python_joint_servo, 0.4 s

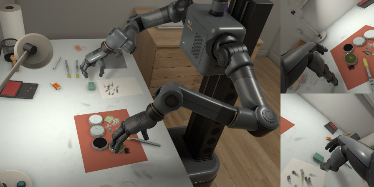R joints 47 40 -55 113 26 -89 74, 581 -55 78, 1 0 -100, 100 -8 1, 53, tips 16 12 124, 27 82 125, 6 82 125, -13 40 67. L joints -8 69 10 124 54 -69 32, 518 419 126, 3 0 -100, -100 -7 -3, 96, tips 17 13 122, 29 -106 123, 6 -107 124, -18 -107 121. Torso joints 568. Camera 743 1030 854, -28 -73 -62, -96 26 12
right.servo_j([0.820, 0.690, -0.966, 1.971, 0.450, -1.562, 1.288])
right.gripper.move(0.053)
right.move_thumb(0.016, 0.012, 0.124)
right.move_index(0.027, 0.082, 0.125)
right.move_middle(0.006, 0.082, 0.125)
right.move_ring(-0.013, 0.040, 0.067)
left.servo_j([-0.134, 1.205, 0.170, 2.157, 0.936, -1.210, 0.555])
left.gripper.move(0.096)
left.move_thumb(0.017, 0.013, 0.122)
left.move_index(0.029, -0.106, 0.123)
left.move_middle(0.006, -0.107, 0.124)
left.move_ring(-0.018, -0.107, 0.121)
torso.move(0.568)

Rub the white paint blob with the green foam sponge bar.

right.servo_j([0.799, 0.793, -0.866, 2.202, 0.540, -1.711, 1.303])
right.gripper.move(0.056)
right.move_thumb(0.017, 0.011, 0.124)
right.move_middle(0.006, 0.083, 0.125)
right.move_ring(-0.013, 0.040, 0.066)
left.servo_j([-0.132, 1.205, 0.168, 2.155, 0.935, -1.209, 0.554])
left.move_middle(0.006, -0.107, 0.125)
